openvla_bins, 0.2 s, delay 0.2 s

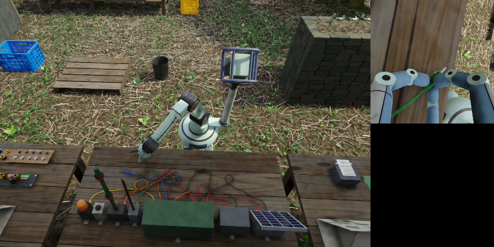R -284 200 1595, -36 31 88, 32 -84 43, 10, tips 0 -14 132, 10 5 130, -11 8 133. Base. Camera 1359, 0 -67 -74

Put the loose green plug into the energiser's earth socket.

134 125 114 128 117 119 0 128 129 127 128 128 128 129 128 127 128 128 128
